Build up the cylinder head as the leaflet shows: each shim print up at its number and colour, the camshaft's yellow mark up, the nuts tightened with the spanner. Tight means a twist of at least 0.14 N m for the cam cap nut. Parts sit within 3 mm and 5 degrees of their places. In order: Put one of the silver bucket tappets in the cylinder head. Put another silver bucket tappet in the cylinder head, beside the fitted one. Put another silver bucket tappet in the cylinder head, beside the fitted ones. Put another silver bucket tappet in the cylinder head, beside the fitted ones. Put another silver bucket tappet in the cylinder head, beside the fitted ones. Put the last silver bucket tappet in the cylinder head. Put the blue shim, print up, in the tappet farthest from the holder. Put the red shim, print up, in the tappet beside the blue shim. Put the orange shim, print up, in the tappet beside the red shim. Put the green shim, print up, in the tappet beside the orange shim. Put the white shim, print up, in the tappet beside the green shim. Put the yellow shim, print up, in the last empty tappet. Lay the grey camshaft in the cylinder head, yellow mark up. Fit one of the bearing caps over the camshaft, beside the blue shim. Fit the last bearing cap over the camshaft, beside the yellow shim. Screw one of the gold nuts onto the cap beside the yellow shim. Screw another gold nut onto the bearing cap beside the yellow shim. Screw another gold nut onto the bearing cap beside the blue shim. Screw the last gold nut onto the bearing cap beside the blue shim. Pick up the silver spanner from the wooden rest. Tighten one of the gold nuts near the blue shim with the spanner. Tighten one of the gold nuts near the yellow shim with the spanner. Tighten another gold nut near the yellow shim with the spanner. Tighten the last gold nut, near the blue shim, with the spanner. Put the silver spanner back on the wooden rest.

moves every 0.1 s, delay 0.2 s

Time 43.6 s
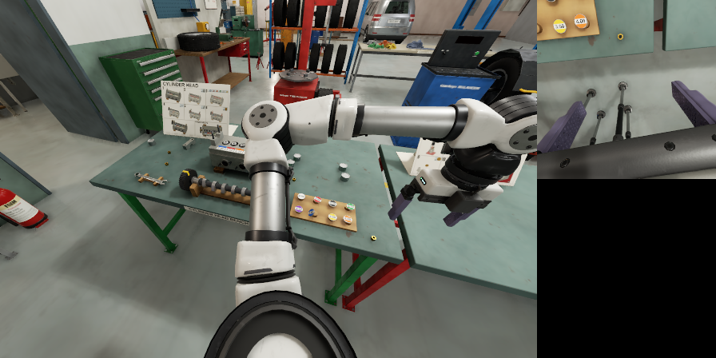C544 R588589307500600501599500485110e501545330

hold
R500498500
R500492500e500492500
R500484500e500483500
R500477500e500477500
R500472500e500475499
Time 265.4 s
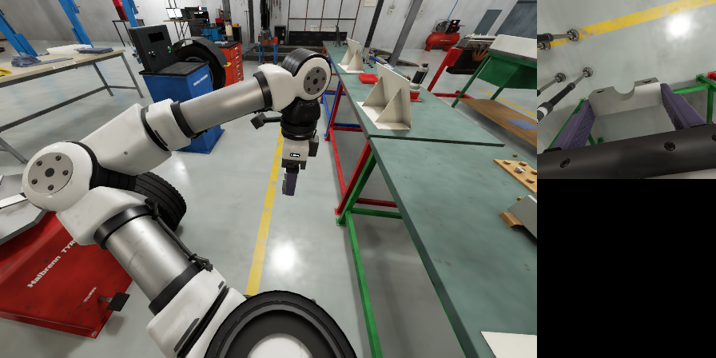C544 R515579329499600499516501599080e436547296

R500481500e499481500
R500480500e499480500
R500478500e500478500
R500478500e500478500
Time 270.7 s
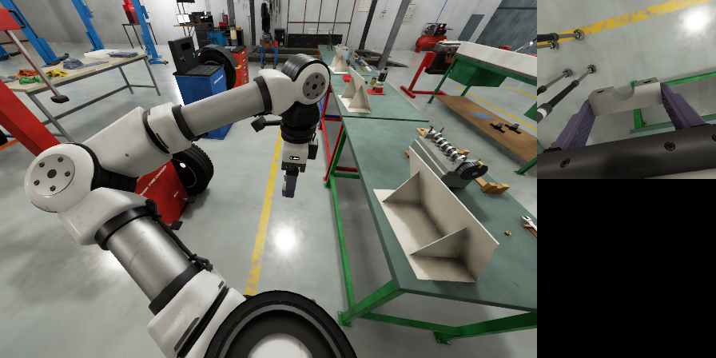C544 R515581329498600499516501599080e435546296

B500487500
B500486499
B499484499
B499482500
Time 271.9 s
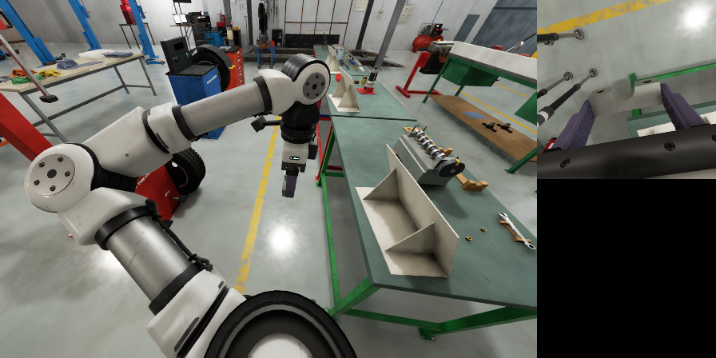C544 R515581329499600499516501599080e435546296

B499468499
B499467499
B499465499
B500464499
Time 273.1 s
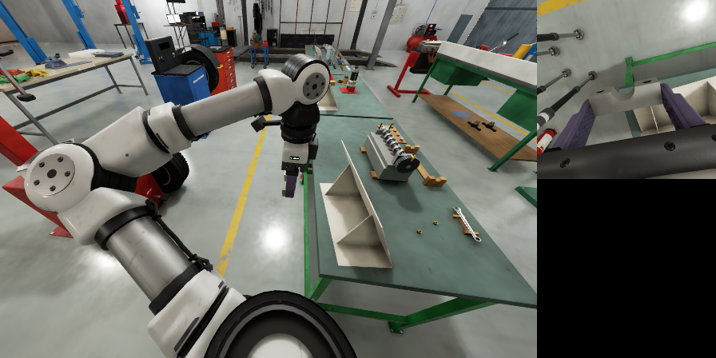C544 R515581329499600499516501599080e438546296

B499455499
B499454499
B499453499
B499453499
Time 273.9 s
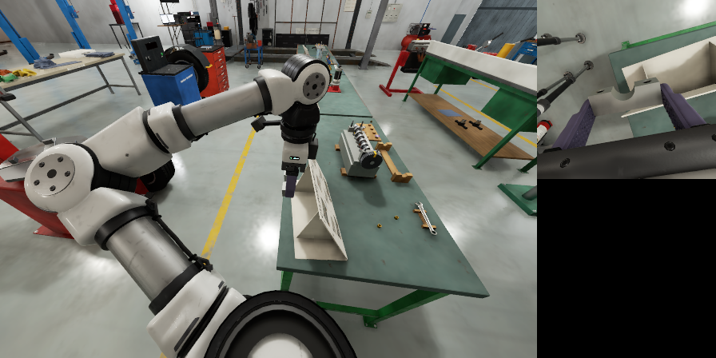C544 R515581329498600499516501599080e435546296

B499451499
B499452499
B499451499
B499451499
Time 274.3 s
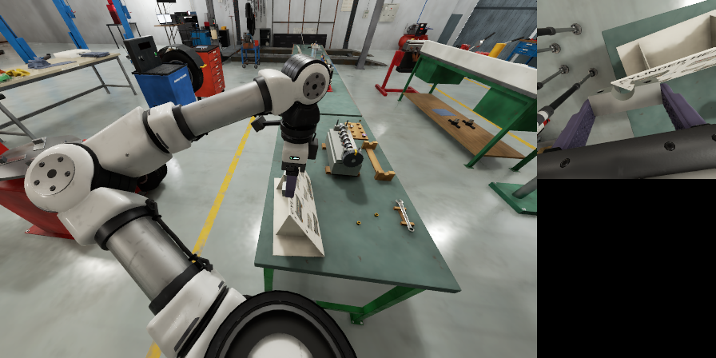C544 R516581329499600499516501599080e438546296

B500451499
B500452499
B499452499
B499452499
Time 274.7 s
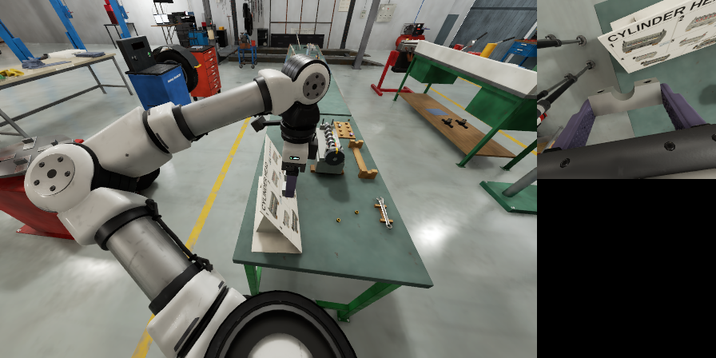C544 R515581329498600499516501599080e435546296

B499452499
B499453499
B499454499
B500454499
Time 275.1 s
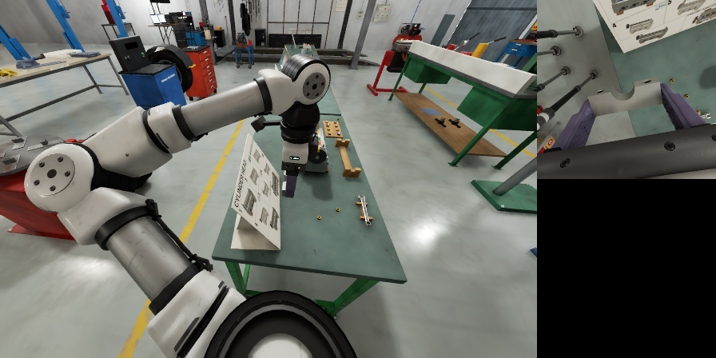C544 R515581329498600499516501599080e438546296

B500455500
B499455500
B499456499
B499457499
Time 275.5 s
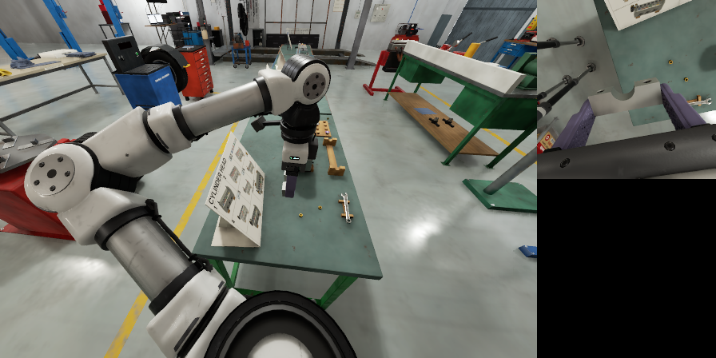C544 R515581329498600499516501599080e435546296

B500458499
B500459499
B499461499
B499462499
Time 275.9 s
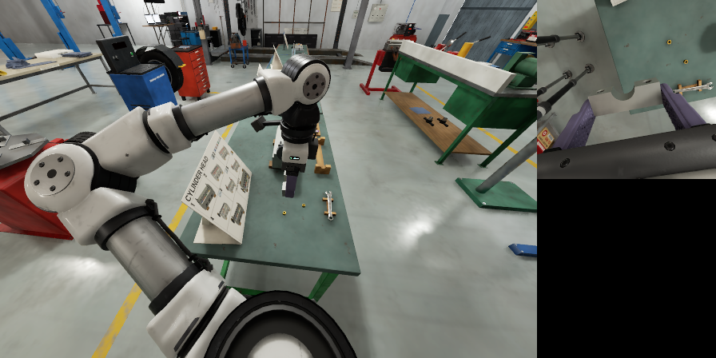C544 R515581329498600499516501599080e437546296

B499463499
B500463499
B500465500
B500466500
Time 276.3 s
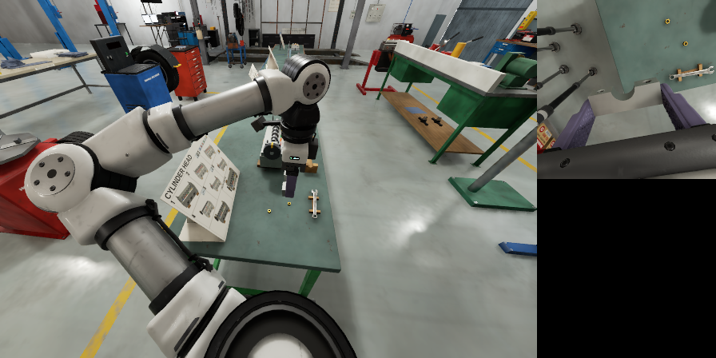C544 R516581329499600499516501599080e435546296

B499468499
B499469499
B499471499
B500472500
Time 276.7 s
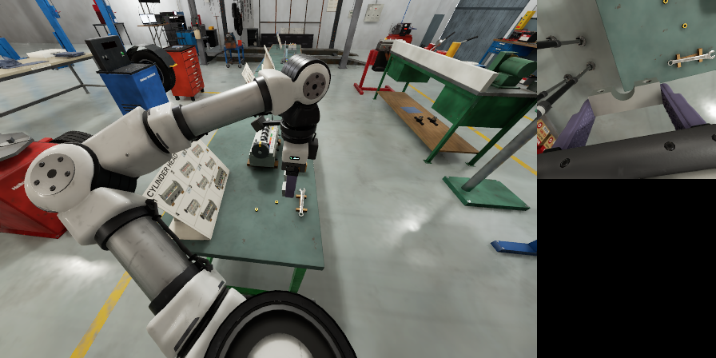C544 R515581329498600499516501599080e435546296

B500474500
B500476500
B499478499
B499479499
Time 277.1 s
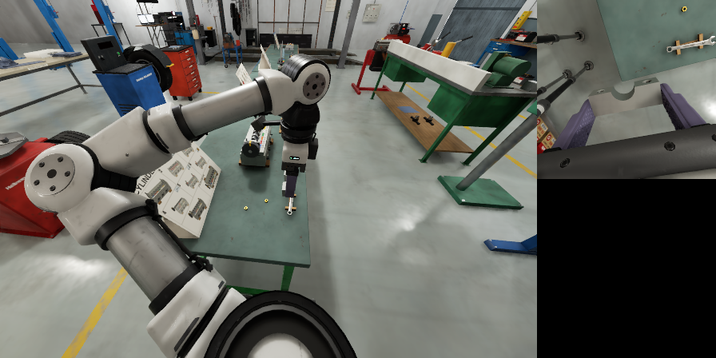C544 R515581329498600499516501599080e436546296

B500480499
B500482500
B500484500
B500486500
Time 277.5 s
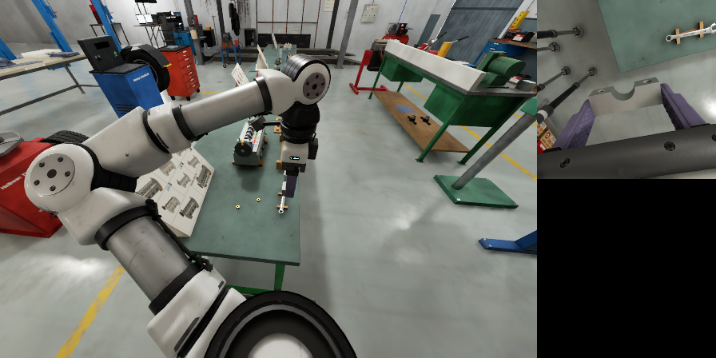C544 R515581329498600499516501599080e436546296

B500488500
B500490500
B500491500
B500493500
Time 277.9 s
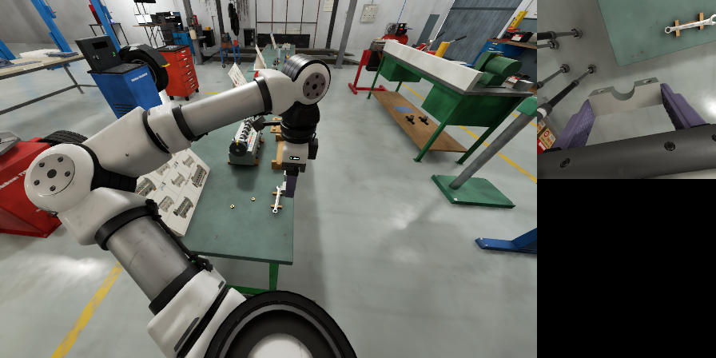C544 R515581329498600499516501599080e436546296

B500495500
hold
B500499500
B500498501
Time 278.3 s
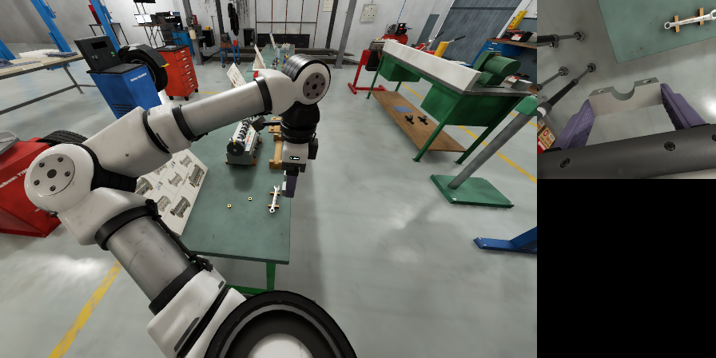C544 R515581329498600499516501599080e435546296

B500496503
B500494507
B500492510
B500489512
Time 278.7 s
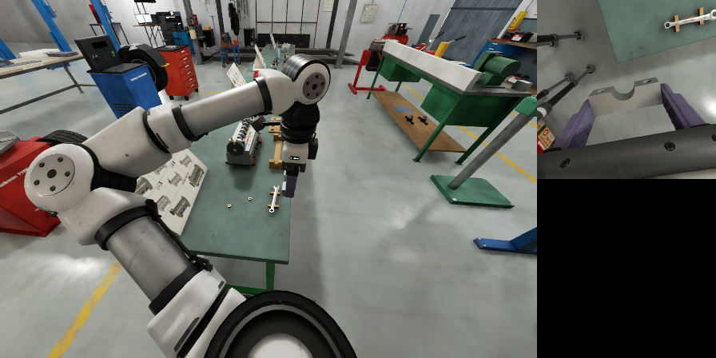C544 R515581329499600499516501599080e435546296

B500487515
B500484518
B500482520
B500480522
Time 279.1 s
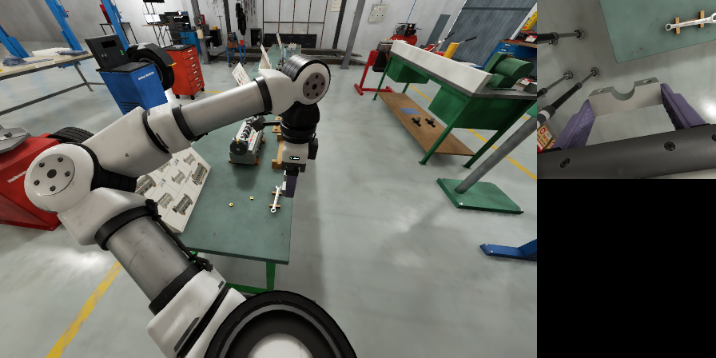C544 R515581329499600499516501599080e435546296

B500478525
B500475528
B501473530
B501472532
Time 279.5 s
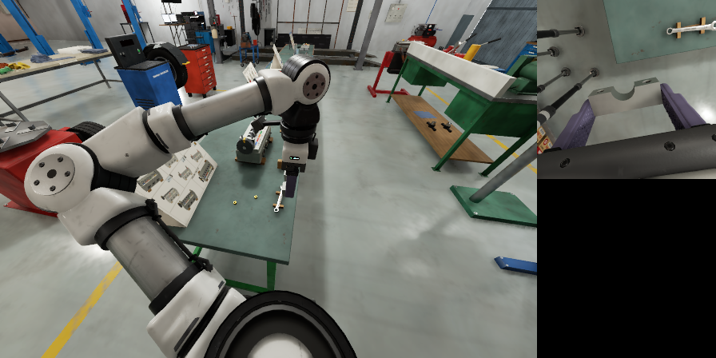C544 R515581329499600499516501599080e436546295

B501470534
B501468536
B501466538
B501464540
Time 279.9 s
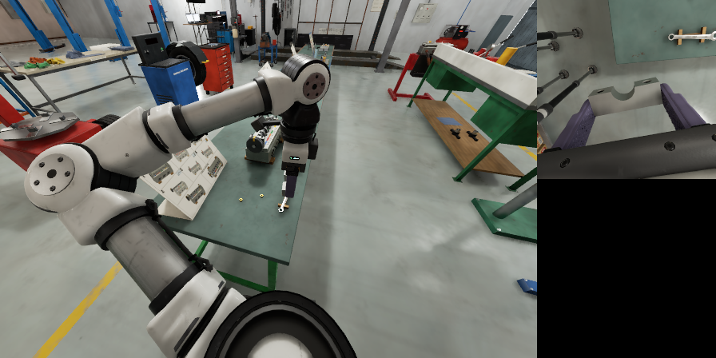C544 R516581329499600499516501599080e435546296

B501463542
B501461544
B501460546
B501458547
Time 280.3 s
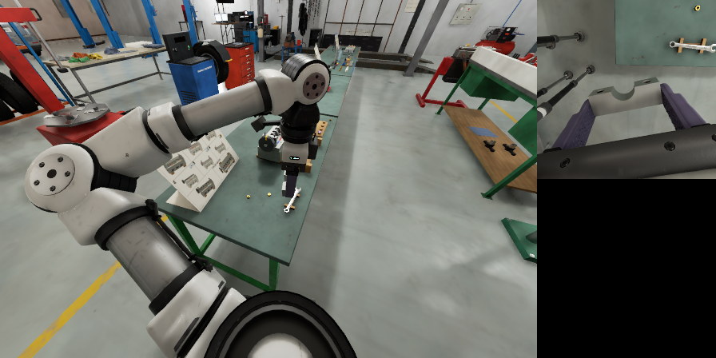C544 R515581329499600499516501599080e435546296

B502457548
B502456549
B502456551
B502455552
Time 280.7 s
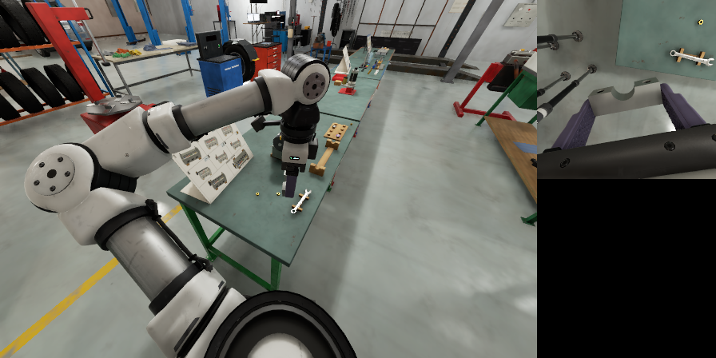C544 R515581329499600499516501599080e436546295

B502454553
B502453553
B502452553
B502452554
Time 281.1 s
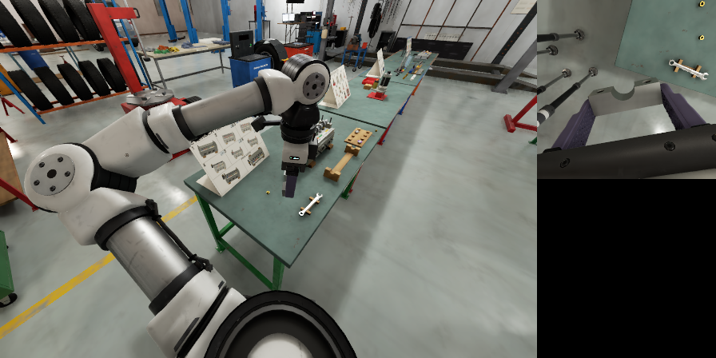C544 R515581329499600499516501599080e436546294

B502452554
B502452555
B502452554
B502452554
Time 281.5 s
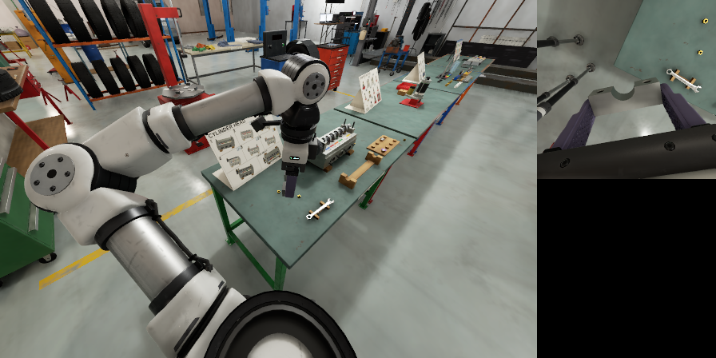C544 R515581329499600499516501599080e435546296

B502452554
B502452554
B502453553
B502454552
